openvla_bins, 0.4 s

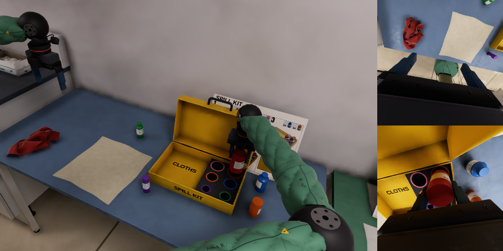R 205 130 1056, -6 79 61, 91 30 -29, 55. L -521 -163 974, -6 79 61, 91 29 -29, 110. Base. Camera 1634, 6 -79 -61

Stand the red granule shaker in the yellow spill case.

128 132 131 128 128 128 104 128 128 128 128 128 128 255 128 128 128
